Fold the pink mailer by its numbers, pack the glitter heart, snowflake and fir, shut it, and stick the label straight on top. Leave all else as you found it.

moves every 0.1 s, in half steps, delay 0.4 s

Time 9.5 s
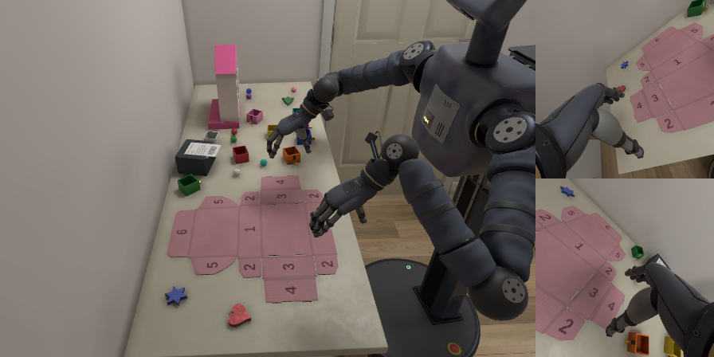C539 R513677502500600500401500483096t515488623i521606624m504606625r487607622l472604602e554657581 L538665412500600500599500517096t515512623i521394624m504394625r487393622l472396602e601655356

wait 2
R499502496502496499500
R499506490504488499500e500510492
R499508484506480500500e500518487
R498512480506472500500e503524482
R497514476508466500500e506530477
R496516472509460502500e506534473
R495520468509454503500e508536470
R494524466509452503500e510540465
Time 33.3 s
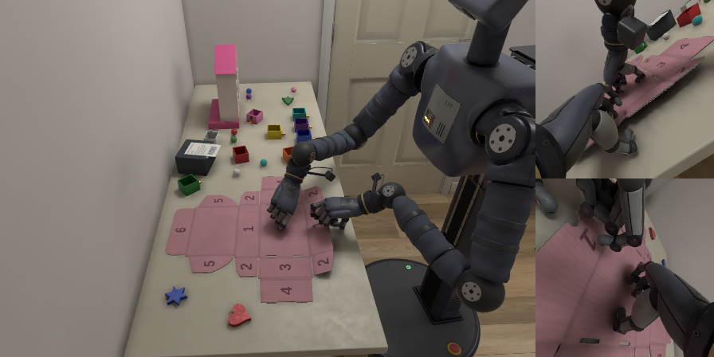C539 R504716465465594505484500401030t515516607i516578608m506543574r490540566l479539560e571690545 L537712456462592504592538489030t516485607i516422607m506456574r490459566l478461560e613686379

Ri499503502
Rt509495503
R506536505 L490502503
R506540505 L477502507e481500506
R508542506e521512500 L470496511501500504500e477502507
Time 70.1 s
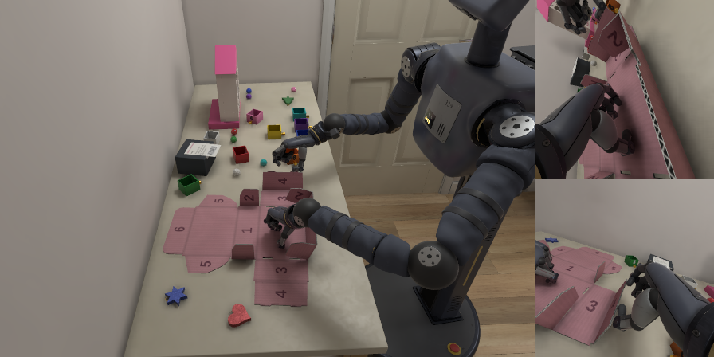C539 R509697507465583457408461499023t516520606i517574607m506543574r490540566l479539560e608690577 L502716448464593494519501402030t512484607i516421608m506456574r490459566l478461560e577658374

R491498498513466502500 Lt511503503
R491498498515466502500
R491498498515466502500 Li500491503
R493500498515466502500 Lt511503502
R493502498515466502500
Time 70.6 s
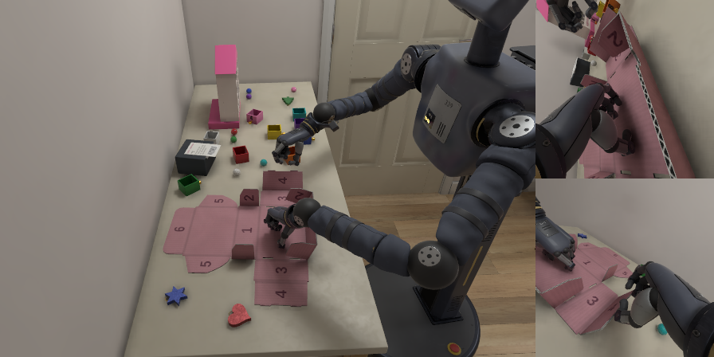C539 R509694507476589460414462466015t517526605i517569607m506543573r490540565l479539559e594675593 L502716449464593494519501402031t512484608i516421608m506456574r490459566l478461560e577658374

R493502496515466500500
R493502496513468500500 Li499492504
R493502496513468502500
R493504496515466502500 Lt511503503
R494506495515466502500
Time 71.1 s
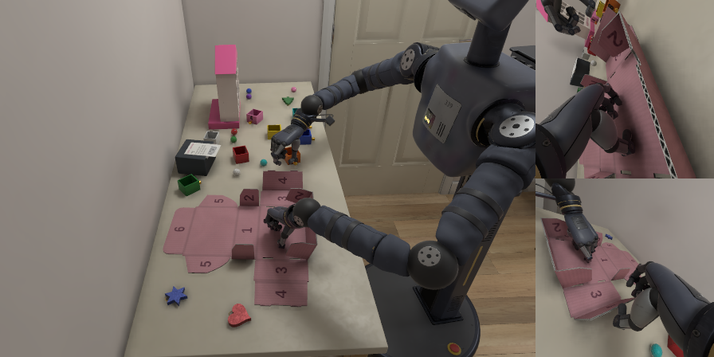C539 R508694507485594468431467436021t516522606i517572607m506543574r490540566l479539559e582661599 L502716448464593494519501402031t513484607i516420607m506456574r490459566l478461560e577658374

R494508495513466502500 Li500493504
R494514494513468502500 Lt512503503
R492522494511476501500t500502500i500498500 Lt512502502
R494528494t501508498i501492497m500500498r500500498l500500498
R496530495t500504500i500498500m500500501r499500500l500499500
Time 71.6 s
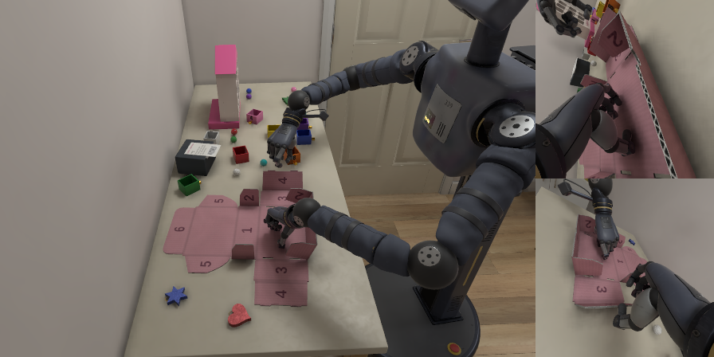C539 R508694506493597477454476414021t516522606i517572607m506543574r490540566l479539559e573658597 L502716449464593494519501402031t513485607i516421608m506456574r490459566l478461560e577658374

R496530495t501507498i501494498m500500499r500500499l500500499 Li499493503
R494526495t500499501i500499502m500500501r500500501l500500501
R494524495t500500501i500498501
R496520495t500501502i500497502 Li499494503
R497522497t500503502
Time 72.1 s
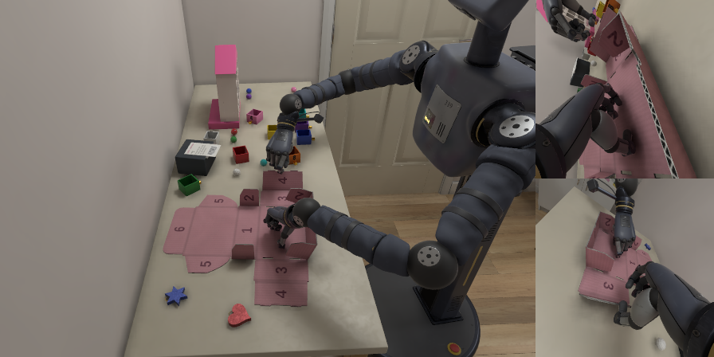C539 R507699505495598483470482406013t517527605i517567606m506543573r490540565l479539559e569660593 L502716449464593494519501402031t513485607i516421608m506456574r490459566l478461560e577658374

R496522495t500503502i500495500
Rt500503503
hold
Ri500499500 Li499495503
Rt500501504
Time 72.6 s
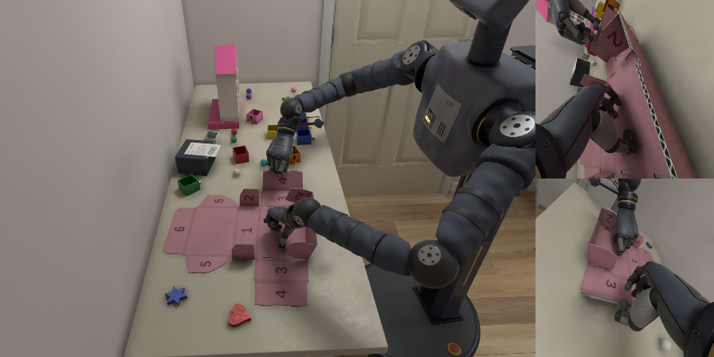C539 R507702505494598483470482406009t517529604i518563608m506543574r490540566l478539559e570661592 L502716449464593494519501402031t514485607i516421608m506456574r490459566l478461560e577658374

Ri500498499
Rt500501503i501493497m500500498r500500498l501500499
Rt500506500i502489494m500500497r500500497l501500497
Rt501510498i503485492m500500497r500500497
Rt501513497i503485491m500500497r500500497l501500497 Lt512501502i500496503
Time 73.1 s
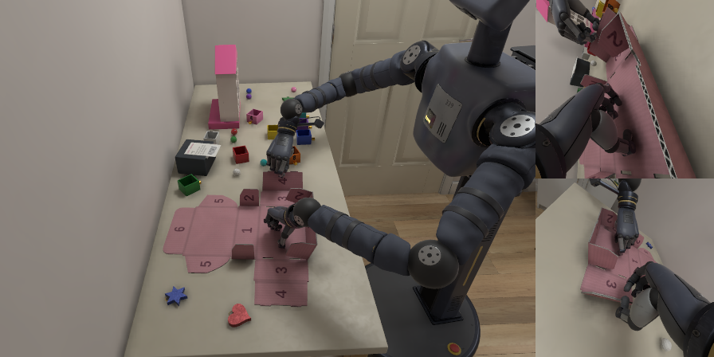C539 R507702505494598483470482406002t518535602i518560608m506543574r490540566l478539559e570661592 L502716449464593494519501402031t514485607i516421608m506456574r490459566l478461560e577658374

Rt500510499i502488494m500500497r500500497
R493518498502500499500t500507500i501492496m500500497r500500497l500500498
Rt500507500i502490495m500500497r500500497l500500498 Lt511501502
R493520498t501514495i502483489m500500497l500500498
Rt501515494i502482488m500500497r500501497l500501498
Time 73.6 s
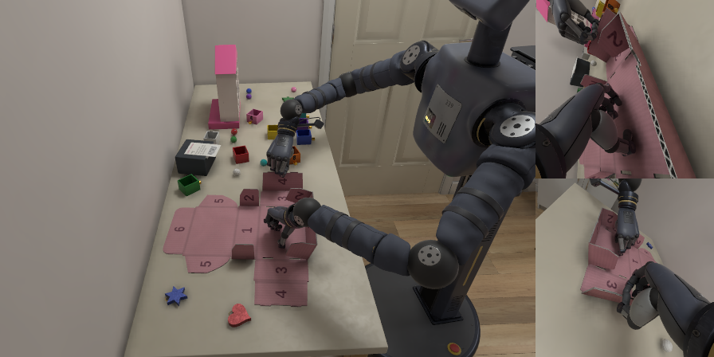C539 R507702504494598483470482406000t519541599i520552604m506543570r490540562l479539556e569662592 L502716449464593494519501402031t514485607i516421608m506456574r490459566l478461560e577658374

Rt501514495i503483489m500500497l500501498
Rt502516493i504482487m500501498l500501498
Rr499501499l500501499 Li500497502
R494514494503500497500m500502499l500501499
R493500485507500496500t502516492r500502499
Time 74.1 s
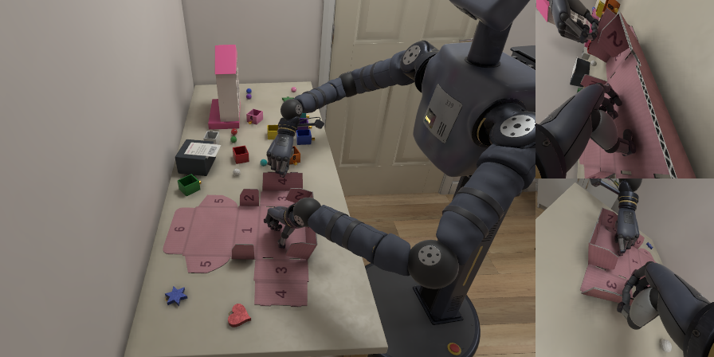C539 R507702504494598483470482406000t519541600i520552606m506543565r490540558l479540553e569661592 L502716449464593494519501402031t514485607i516421608m506456574r490459566l478461560e577658374

R493488477511500497500i504483487r500502499
R494478473513500496500i504485489m500500499r500501499l500501499
R495472470513500496500t501512493i503488492m500501498r500501498l500501498
R495474468513500496500t500507496i502492495m500501497
R494478466513500494500t500502498i502497497r499501498l500501498 Li500498502
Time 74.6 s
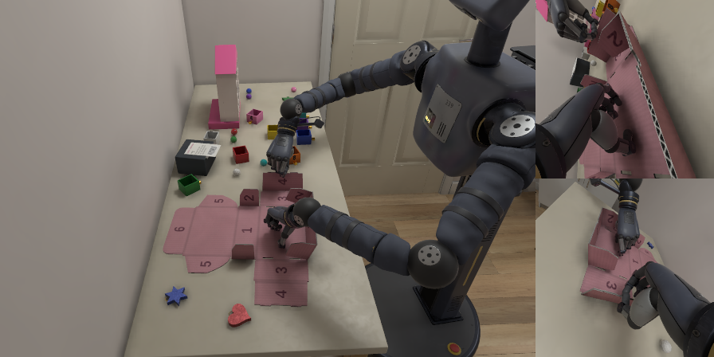C539 R507701503495599486470485406000t519541602i520550605m506545562r490542556l478541551e568661590 L502716449464593494519501402031t514485607i516421608m506456574r490459566l478461560e577658374

R493480464513500494500t499497501i500501500m500501498r499501498
R495484464513500496500t499495502i500503501m500499501r499500500l500500501
R495486462511500497500m500498504r500499503l501498503
R496490459511500497500t500502499i500497498m500498507r500498505l501498505
R495492457513500496500t502513493i502488492r500499505l501498504
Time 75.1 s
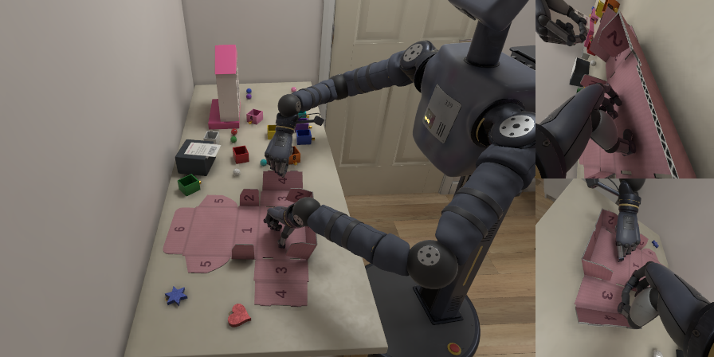C539 R507695495499600498470498405000t519541603i520551606m506546559r490544554l478543549e558660583 L502716449465593494519501402031t514485607i516421607m506456574r490459566l478461560e577658374

R494496458513500496500t499499502i499501502m500499511r500498510l501498509 Li500499503
R494498458511500497500t500500502l501498507
R496502459511500497500i500502502
R496506459511500497500t500502501 Lt510500502
R494504481504500499500t500503501 L508540498
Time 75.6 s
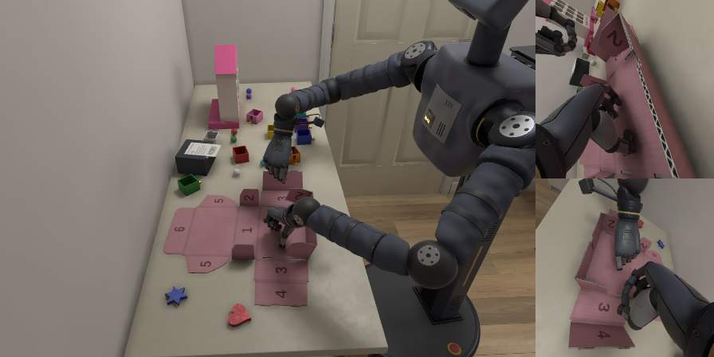C539 R507691486503600510470510405000t518539604i520551606m506544565r490542558l478541553e549659571 L502716449465593493519500402031t514485607i516421607m506456574r490459566l478461560e577658374

R494498523490500501500 Li500499502
R496496556480500504500t501506496i501493496m500500499r500500499l500500499
R497500566477500507500t502514490i503485489m500500497r500500497l501500498
R498506563475500508500t503516488i504483487l501500497
R498514561475500506500t502511492i503489492m500500497r500500497l501501497
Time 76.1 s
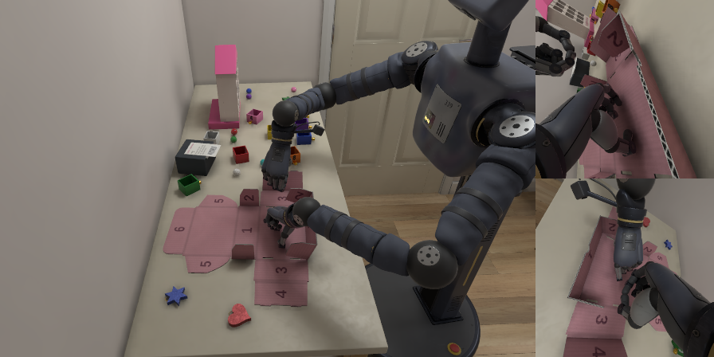C539 R507690476505598519470519407000t518540606i519553608m506543574r490540566l479539560e543657559 L502716449465593494519501402031t514485607i516421608m506456574r490459566l478461560e577658374

R495520560475500506500t501506495i501493495m500500497r500500497e561500576 Lt510499502
R495526558475500508500t501501498i501498498m500500497r500500497l501500498
R496532556473500508500t500498500i499501500m500500497r500500497l500500498
R497540551473500506500i497502501m500500497r500501497l500500498 Lt509499502
R495534539478500504500t500498500i499502500m500500499r500500499
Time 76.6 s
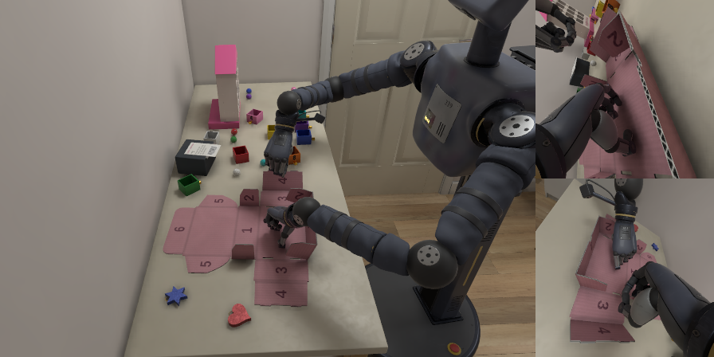C539 R507690491499600498470498405000t517542605i519551607m507543571r490540563l479539557e556660580 L502716449465593494519501402031t514485607i516421608m506456574r490459566l478461560e577658374

R495518518t500496501i500505501m500500503r500500502l501500502
R494508502496500501500t500493501i499509501m500500506r500498503l500500502
R495504497500500500500i498508501m500500506r500500506l500500505
Rm500500504 Li500500502
Rl500500503
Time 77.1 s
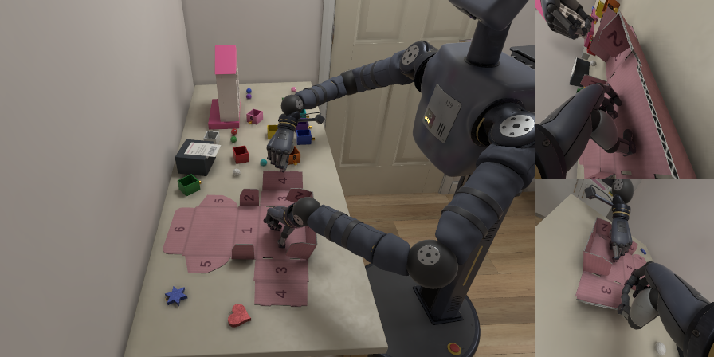C539 R507698505492596475471474408000t518539605i520553607m507543566r490541559l479540554e572660594 L502716449465593494519501402031t514485607i516421608m506456574r490459566l478461560e577658374

R496500499t500496501i500504500 Lt509498502
R495496497i500503500
R495488497t499494501i499506499
R496480499504500499500t499496500
R496466499506500498500t499494500i499506500
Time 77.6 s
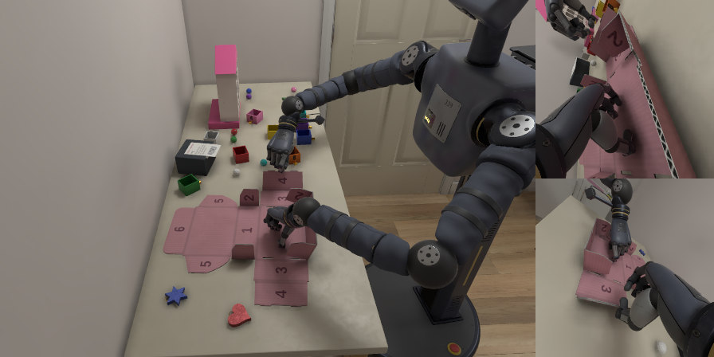C539 R507698505491596474471472408005t518532606i518562608m507543574r490540566l479539559e573661594 L502716449465593494519501402031t514485607i516421608m506456574r490459566l478461560e577658374

R497452497507500496500
R494458495507500496500i500502500
R495480497
hold
Li501500501
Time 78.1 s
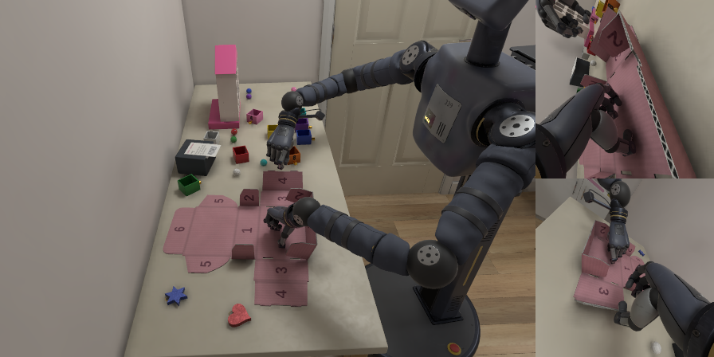C539 R507693505492597476471474408016t517525607i517570608m507543574r490540566l478539559e571659595 L502716449465593494519501402031t514485607i516421608m506456574r490459566l478461560e577658374

Lt509497502
R494514506496494501500
R496532520490484501500
R497546530488478502500t500501500i500499500 Li500501502
R493550533486476502500 Lt508498502
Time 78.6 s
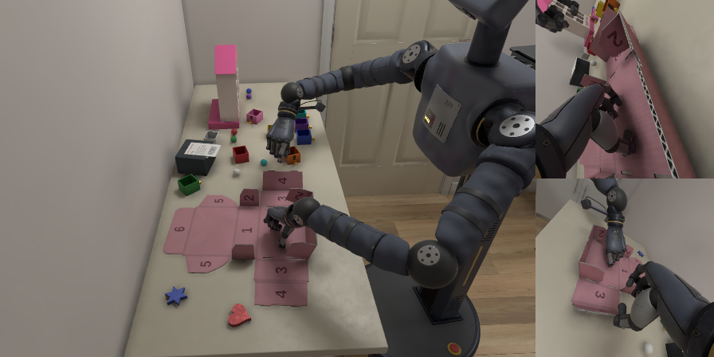C539 R507687504493597479470478407020t517522607i517572608m507543574r490540566l478539559e569656594 L502716449465593494519501402031t514485607i516421607m506456574r490459566l478461560e577658374

R494548523484480503500t500503499i500498499 Li500502502
R496544507482486501500t501509497i501491497m500500498r500500498l501500499
R496542493484494501500t501504500i501495500m500500501r500500501l501500500
R495538485492498500500r500500501 Lt508497502
R495534485t500500501i500498502l500500501
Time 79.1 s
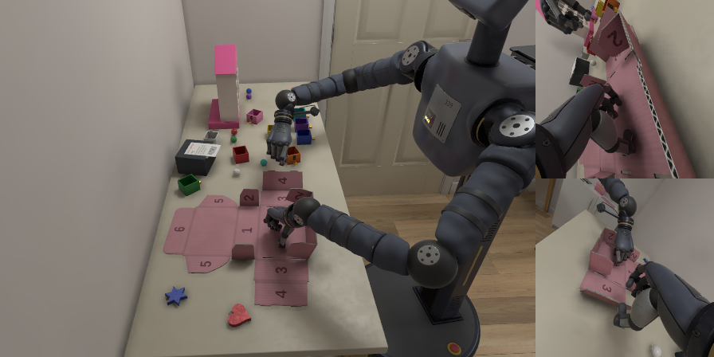C539 R507696510495595468486468406019t517523607i517571608m507543574r490540566l478539559e572660595 L502716449465593493519500402031t514485607i516421607m506456574r490459566l478461560e577658374

R496528487t500501500
R495520491i500499500
R494510495500500500500t501505498i501494497m500500498r500500498l500500499
Rt501510496i502489495m500500497r500500497l500500497
R496504499t501511495i502489495m500500497r500500497l501500497
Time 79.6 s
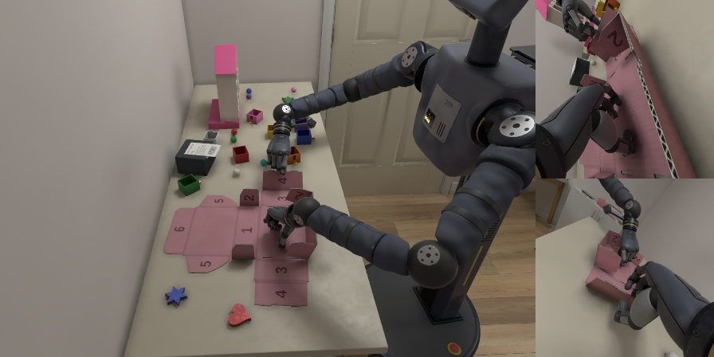C539 R507705508496591460491459409010t517529606i518564608m507543575r490540566l479539560e575667591 L502716449465593493519501402031t514485607i516421608m506456574r490459566l478461560e577658374

Rt501513495i502489495m500500497r500500497l501501497 Lt508496502
Ri501492497m500500497r500500497
Rt501512494i502489494m500500497r500500497l500500498 Li501502501
Rt502513492i503487492m500500497r500500497l500500498
Rt502515490i503485489m500500497l500500498
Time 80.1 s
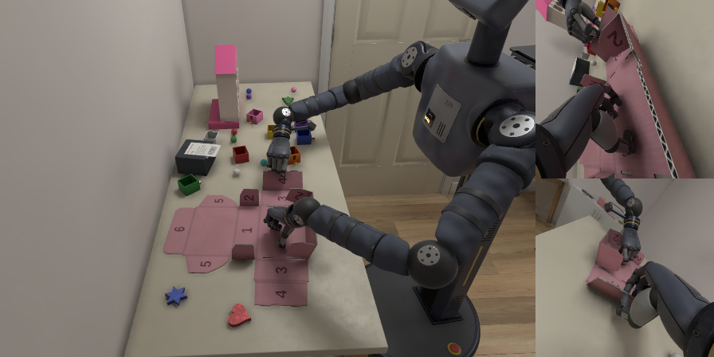C539 R507706507496591460491459409000t518538603i520554604m507543571r490540563l479539557e574668590 L502716449465593494520501402031t514485607i516421608m506456574r490459566l478461560e577658374

Rm500500497r500501497l500501498
Rt503518488i504481487l500501498
Rm500501498l500501498
Rt503519488i504480487r499501499
hold
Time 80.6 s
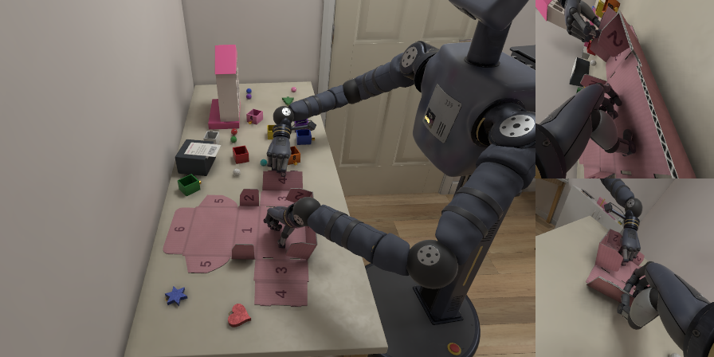C539 R507706507495591459491459409000t518540604i520555605m507543566r490540559l479540553e574668590 L502716449465593493520500402031t514485607i516421607m506456574r490459566l478461560e577658374

Li501503501
Rm500501499r500501499
hold
R494504495506500498500
R495494489516500497500 Lt508495501
R495486483524500497500
R494482481524502497500e466470500
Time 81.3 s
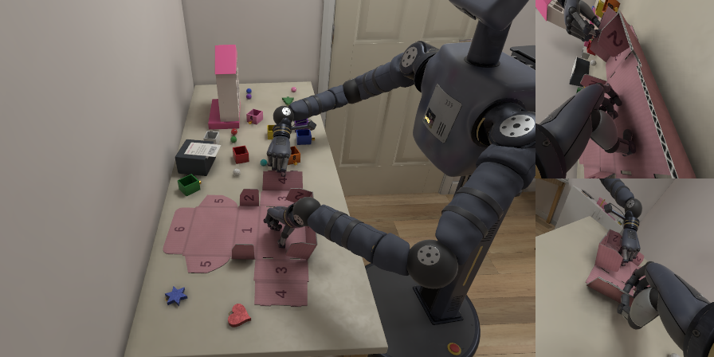C539 R507706507495591459491459409000t518539605i519554606m507544563r490542556l478541551e574668590 L502716449465593493520500402031t514485607i516421607m506456574r490459566l478461560e577658374

R495480483522502497500
R495480483520500498500
R494480481518500499500
R496482478518500499500 Li501504501
R496484478516500497500t503520486i505481484r500501500
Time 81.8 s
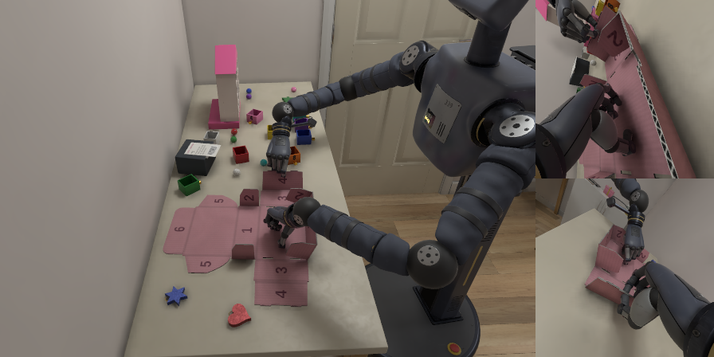C539 R507703504497596472490472404000t518539605i519553607m507545562r490542556l478541551e569664590 L502716449465593493520500402031t514485607i516421607m506456574r490459566l478461560e577658374

R496484478514500498500
R495484476514500498500
R495486476516500497500
R494490481512500498500
hold
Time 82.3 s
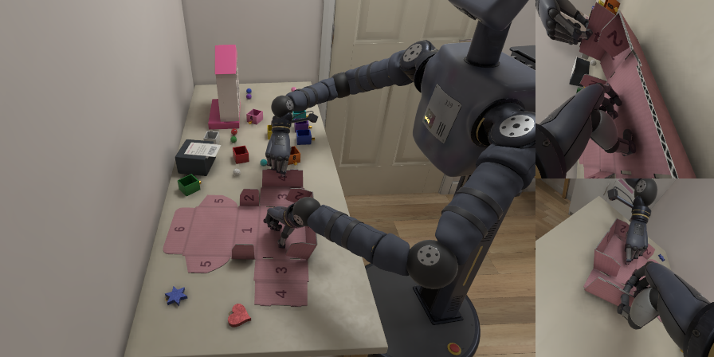C539 R507698500499599489490489401000t518539605i519553607m507545562r490542556l478541551e561660586 L502716449465593493520500402031t514485607i516421607m506456574r490459566l478461560e577658374

Lt508496502
hold
hold
Lt507497502i501503502
R495500489506500498500
